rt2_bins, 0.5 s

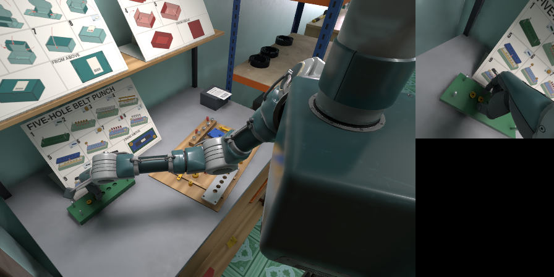R 634 -103 40, 3 2 -100, 93 -35 2, 12, tips 15 28 124, 15 66 125, 7 43 73, -10 41 65, -21 39 59. Base. Camera 141 264 736, 20 -73 -66, -96 -29 3

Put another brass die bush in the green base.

0 95 103 163 129 128 109 216 128 126 128 128 129 128 128 128 128 128 127 129 128 128 128 128 128 128
